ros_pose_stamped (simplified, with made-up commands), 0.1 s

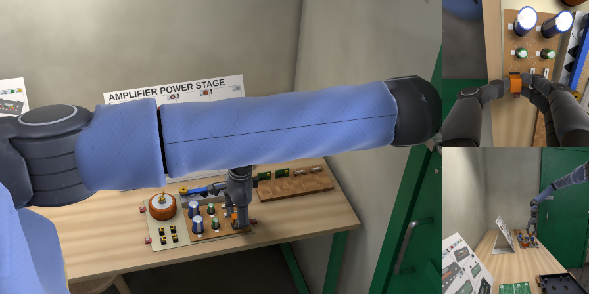R 378 -632 53, 11 -1 -99, 99 -7 11, 16, tips 0 -20 176, 15 18 178, -15 19 178. Base. Camera -591 -313 1180, 73 -21 -65, -27 -96 -1
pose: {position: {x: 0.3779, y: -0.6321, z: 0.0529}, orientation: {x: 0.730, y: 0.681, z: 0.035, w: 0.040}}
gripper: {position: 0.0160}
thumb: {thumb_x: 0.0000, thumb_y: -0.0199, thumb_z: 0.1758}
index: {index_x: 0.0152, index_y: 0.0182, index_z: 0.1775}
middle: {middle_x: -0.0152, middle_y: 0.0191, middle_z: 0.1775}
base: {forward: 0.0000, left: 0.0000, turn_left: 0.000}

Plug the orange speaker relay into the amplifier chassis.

pose: {position: {x: 0.3786, y: -0.6321, z: 0.0451}, orientation: {x: 0.738, y: 0.672, z: 0.038, w: 0.047}}
gripper: {position: 0.0010}
thumb: {thumb_x: 0.0000, thumb_y: 0.0030, thumb_z: 0.1653}
index: {index_x: 0.0152, index_y: 0.0009, index_z: 0.1710}
middle: {middle_x: -0.0152, middle_y: 0.0017, middle_z: 0.1710}
base: {forward: -0.0001, left: -0.0001, turn_left: 0.000}
